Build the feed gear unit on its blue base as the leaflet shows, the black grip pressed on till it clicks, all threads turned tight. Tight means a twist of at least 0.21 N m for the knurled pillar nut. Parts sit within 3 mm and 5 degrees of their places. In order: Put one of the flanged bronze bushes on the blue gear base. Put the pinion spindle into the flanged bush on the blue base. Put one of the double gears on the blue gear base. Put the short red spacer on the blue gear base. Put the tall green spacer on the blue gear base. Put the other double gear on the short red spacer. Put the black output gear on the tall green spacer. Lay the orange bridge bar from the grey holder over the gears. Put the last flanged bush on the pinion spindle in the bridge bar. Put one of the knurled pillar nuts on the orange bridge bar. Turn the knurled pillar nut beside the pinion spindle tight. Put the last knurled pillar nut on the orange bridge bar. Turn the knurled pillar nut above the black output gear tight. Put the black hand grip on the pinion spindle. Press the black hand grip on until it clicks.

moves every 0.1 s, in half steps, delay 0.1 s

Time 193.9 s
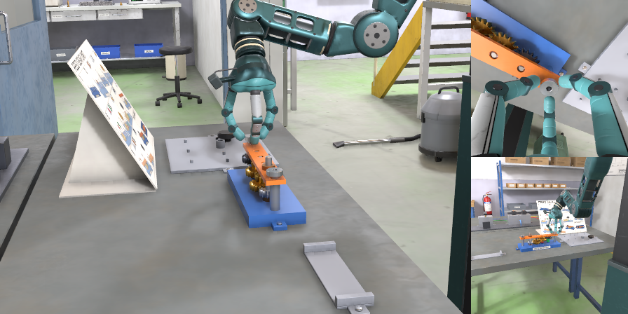C516 R506583573500600500473500596033t500475652i522512652m479512652e567535589

hold
hold
R500500500500502500500t500502500i498499500m502499500
R500500500500504500500t500504500i496498500m504498500
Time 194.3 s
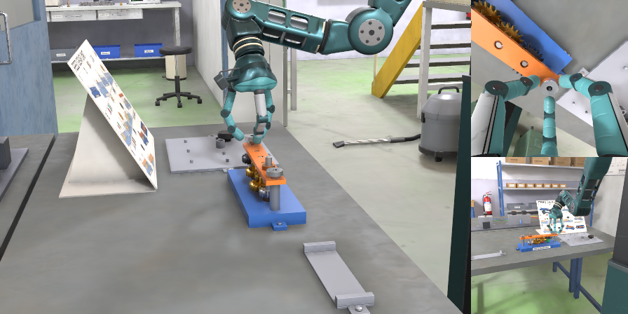C516 R506583573500600500468500595031t500476652i521512652m479512652e566534589

R500500500500506500500t500504500
R500500500500510500500t500504500i496498500m504498500
R500500500500528500500t500503499i496497498m504498498
R500500500500552500500t500506497i492495496m508496496
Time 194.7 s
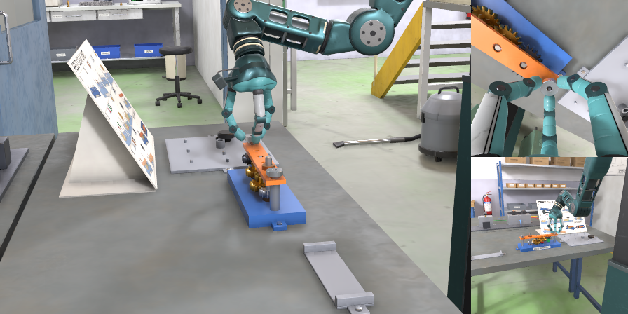C516 R506583572500600500479500598025t500479652i518510653m482510652e568535589

R501502501500574500500
R501500501500588500500t500506497i492495496m508495496
R501500501500594500500t500507497i490494495m509495495
R500500500500596500500t500509496i489494494m511494494
